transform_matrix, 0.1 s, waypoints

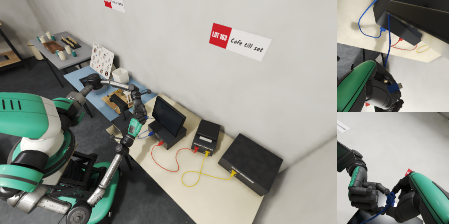R 544 204 259, 45 84 -31, 8 30 95, 9, tips 15 29 124, 16 63 124, 7 43 73, -10 40 65, -21 39 59. L 557 218 253, 50 -84 21, 8 28 96, 7, tips 17 -31 124, 15 -62 125, 6 -45 63, -10 -43 56, -22 -42 51. Base. Camera 712 -384 963, -2 68 -74, 100 5 2
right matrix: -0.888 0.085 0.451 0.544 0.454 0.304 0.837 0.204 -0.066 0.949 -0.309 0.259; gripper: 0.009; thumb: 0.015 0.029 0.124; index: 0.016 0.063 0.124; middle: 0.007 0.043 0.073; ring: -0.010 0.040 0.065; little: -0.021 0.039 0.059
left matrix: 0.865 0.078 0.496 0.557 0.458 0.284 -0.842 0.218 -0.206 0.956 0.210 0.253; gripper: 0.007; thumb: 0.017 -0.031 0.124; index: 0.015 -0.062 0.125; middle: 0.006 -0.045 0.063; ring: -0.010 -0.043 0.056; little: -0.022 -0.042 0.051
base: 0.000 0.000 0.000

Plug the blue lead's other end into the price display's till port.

right matrix: -0.886 0.084 0.455 0.545 0.458 0.302 0.836 0.204 -0.067 0.949 -0.307 0.259; gripper: 0.000; thumb: 0.018 0.055 0.114; index: 0.020 0.039 0.114; middle: 0.007 0.043 0.070; ring: -0.010 0.040 0.062; little: -0.021 0.039 0.057
left matrix: 0.862 0.084 0.499 0.557 0.460 0.284 -0.841 0.217 -0.212 0.955 0.206 0.253; gripper: 0.000; thumb: 0.016 -0.046 0.119; index: 0.018 -0.048 0.120; ring: -0.010 -0.042 0.056
base: 0.000 0.000 -0.001
